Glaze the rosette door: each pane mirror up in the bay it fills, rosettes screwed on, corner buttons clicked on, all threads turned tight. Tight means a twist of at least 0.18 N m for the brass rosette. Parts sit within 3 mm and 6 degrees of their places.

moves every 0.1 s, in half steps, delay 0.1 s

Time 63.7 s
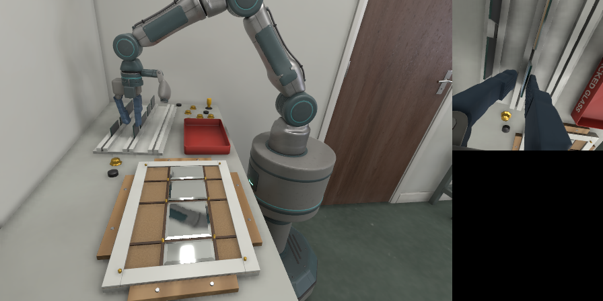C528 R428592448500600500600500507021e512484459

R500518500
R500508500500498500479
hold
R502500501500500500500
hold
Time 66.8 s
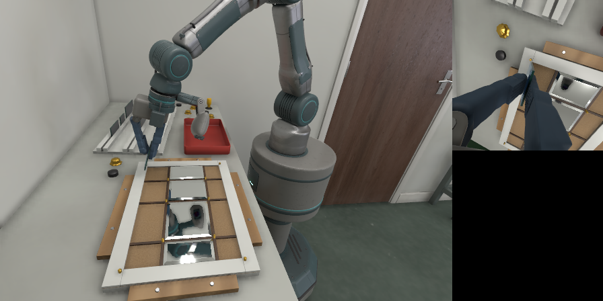C528 R456588389474597497595526516004e536475440

hold
hold
hold
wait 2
R500496504
hold
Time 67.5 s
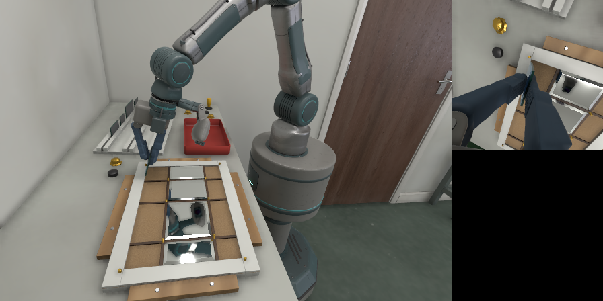C528 R456590389475597496595526516004e536475439

hold
hold
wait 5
R503508504492500498500
R503518504485500499500
R502520505
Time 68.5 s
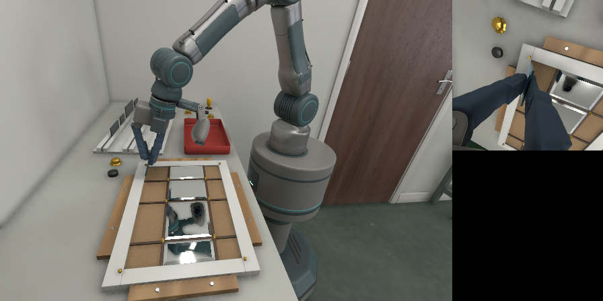C528 R456591390476597493596525515004e536475440

R503512504
R503504504
R501500507
R500496509
R500498509
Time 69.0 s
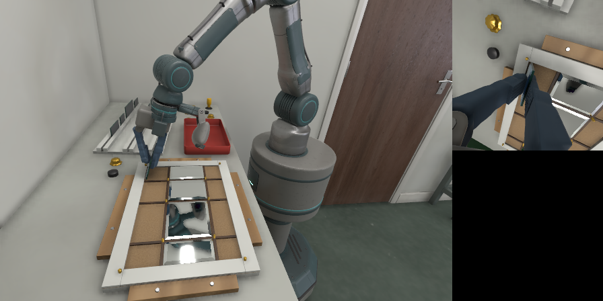C528 R456594390475596489595526514004e535475441

R502500505506500501500
R501502503514500503500
R503502499512500502500
R501500498504500500516
hold
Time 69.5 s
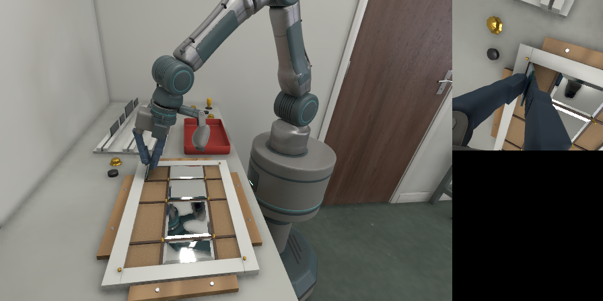C528 R456595390474597496595526516007e534476439

R502498501500500500500
R502498501
R504498502500500500512
R510496503
R519494506499500497500
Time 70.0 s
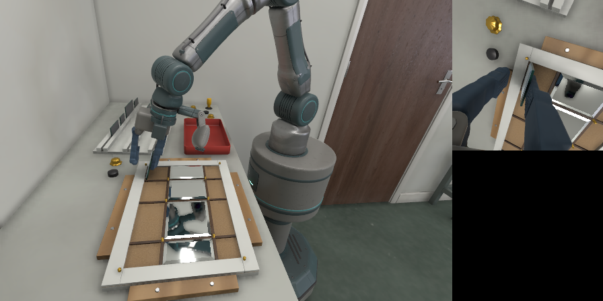C528 R456595390475597496595526516034e535476439

R527494505500500496500
R530498507501500494500
R528500506501500494500
R527502505501500494500
R522508505502500492500
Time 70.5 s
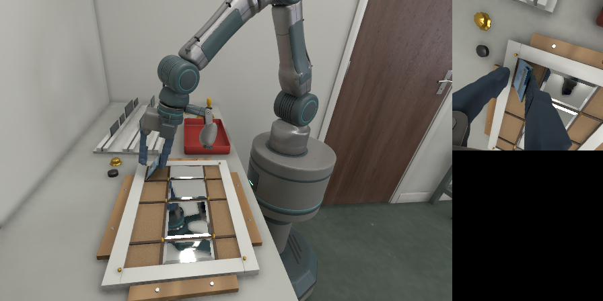C528 R463595391479598497596521516034e537474440

R520514504502500492500
R516518504499500493500
R515516506499500493500
R511508506501500494500
R508502502
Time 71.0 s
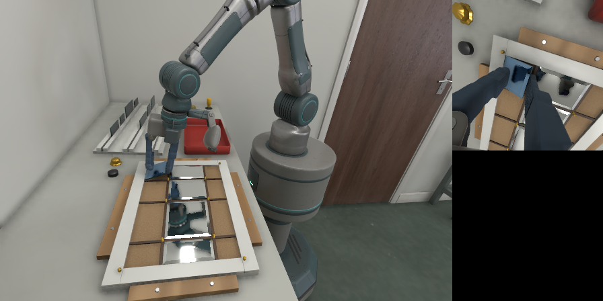C528 R466599392485599498598515516034e535475439

R508498502501500498500
R510496503
R510494503
R510492503
hold
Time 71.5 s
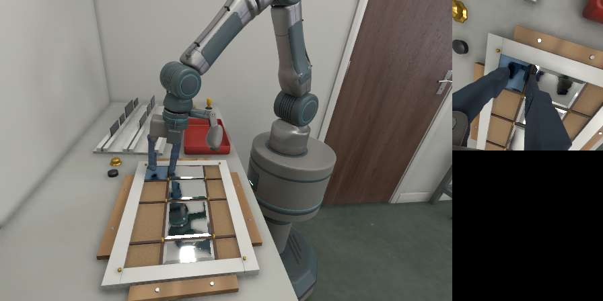C528 R468599392486599498598514516034e536475439

hold
hold
R498486508
R493474517500500500497
R479464548498502499500
R462462577499502497500
